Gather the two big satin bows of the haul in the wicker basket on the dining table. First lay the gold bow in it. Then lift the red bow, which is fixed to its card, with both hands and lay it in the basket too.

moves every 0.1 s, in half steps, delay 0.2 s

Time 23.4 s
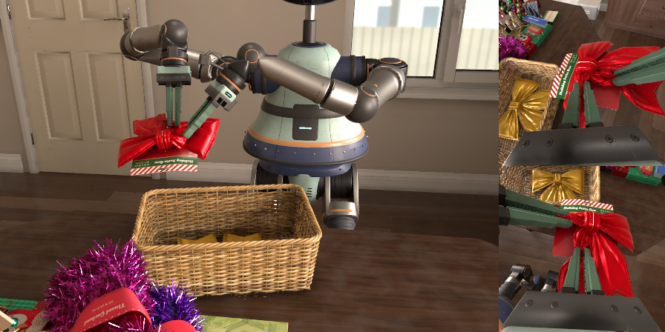C523 R454598548500586450400500500007e416564636 L462598531433570475465500594007e567585546

hold
hold
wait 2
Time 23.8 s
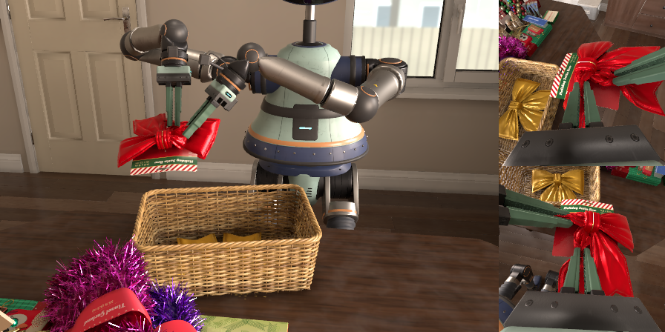C523 R454598548500586450400500500007e416564636 L462598531433570475465500594007e567585546

hold
hold
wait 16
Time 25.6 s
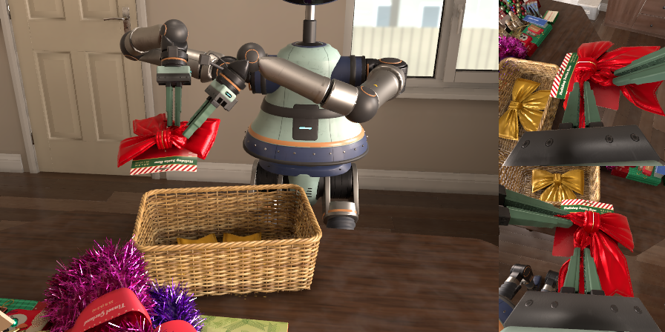C523 R454598548500586450400500500007e416564636 L462598531433570475465500594007e567585546

hold
hold
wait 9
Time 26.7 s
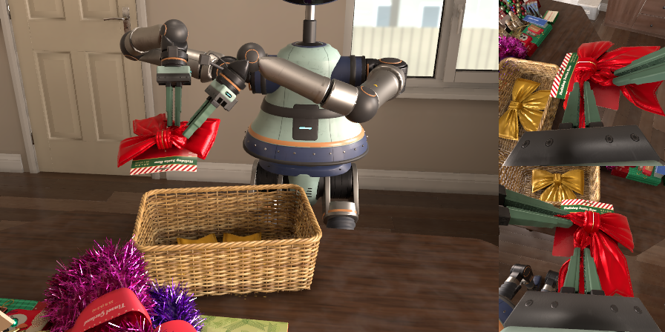C523 R454598548500586450400500500007e416564636 L462598531433570475465500594007e567585546

hold
hold
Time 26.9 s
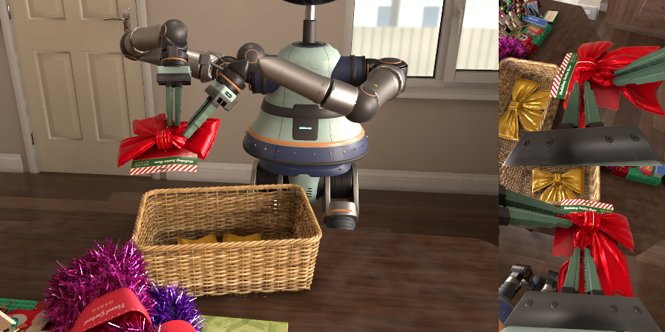C523 R454598548500586450400500500007e416564636 L462598531433570475465500594007e567585546

hold
hold
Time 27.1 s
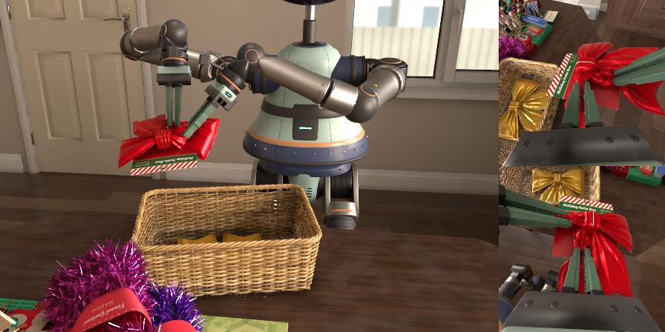C523 R454598548500586450400500500007e416564636 L462598531433570475465500594007e567585546

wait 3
R502500500496490499500 L509500502500492500500
R504500499492480500500 L517500504502484500500
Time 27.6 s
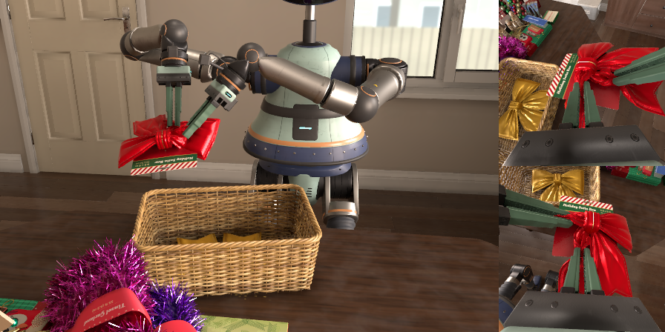C523 R454598548500586450400500500007e416564636 L462598531433570475465500594007e567585546

R507500496487474499500 L522500507500478498500
R511500493485470499500e489640453 L527500508500476498500e501502498
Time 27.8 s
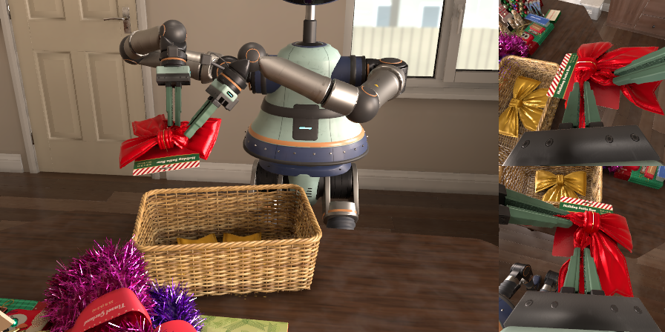C523 R454598548504585447400500492007e415572635 L464598531435571472460499592007e568585545

R510500491483466498500e503636452 L528500508500474498500
R508502490485466495500e513606468 L528500506502472500500
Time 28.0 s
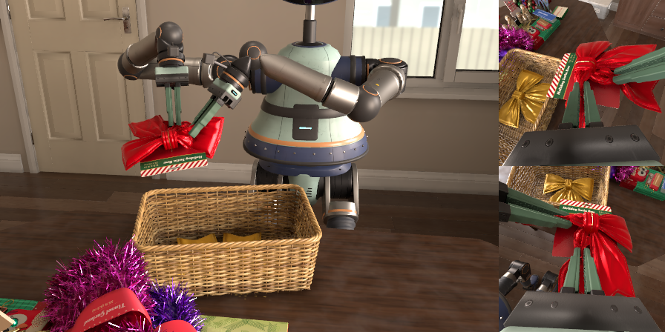C523 R456598547513580442403500478007e413587630 L468598532439571465450500586007e568585545

R509502486486468495500e514568480 L527498502502472500500
R511498477488468494500e509540486 L528500498501470498500
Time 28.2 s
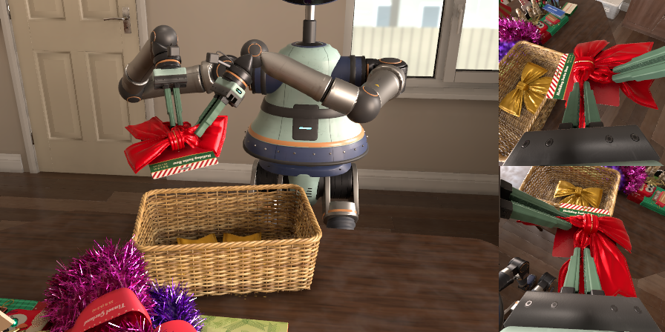C523 R456598546520578440405500468007e415599626 L470598533442571460443500582007e568585545

R517498465491466496500e502506483 L532500488501468498500e498476500
R520498454495466495500 L534500480503466497500
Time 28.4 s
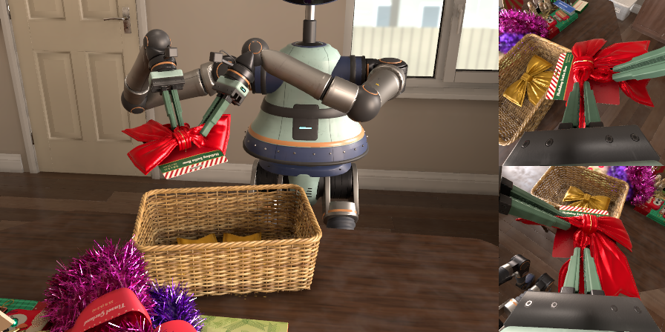C523 R458598543532574440411501454007e416604624 L474598532449572453432499573007e568584545

R519498448500476498500 L534500470503470497500
R517500449502484500500e506494439 L529500465503476497500e508480500
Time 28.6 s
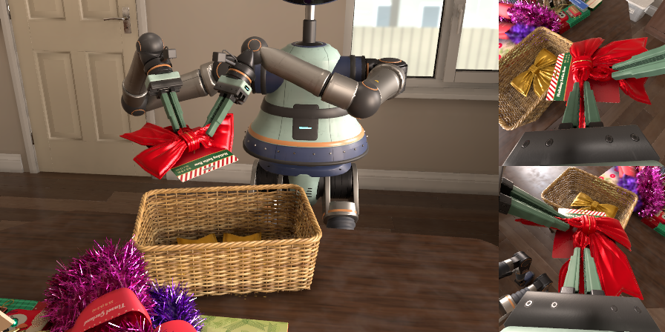C523 R460598539538573443417501445007e415602622 L477598531454573449425499566007e568581545

R519498448502486501500e519522413 L526498461503480497500
R525498439505482503500e528516401 L528498454505476497500e510480500
